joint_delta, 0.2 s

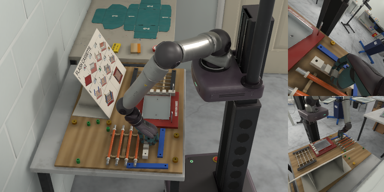R joints -44 72 -30 96 -124 -62 -10, 374 150 41, 11 -2 -99, -98 18 -11, 19, tips 15 27 124, 24 61 126, 6 61 125, -10 40 59, -21 40 54. Torso joints 796. Base. Camera 481 1424 1345, -6 -77 -63, -100 9 -1

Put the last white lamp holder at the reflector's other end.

R508453484546514487524485t503523492i497487495m500489495r500501499l500501498 B500500500
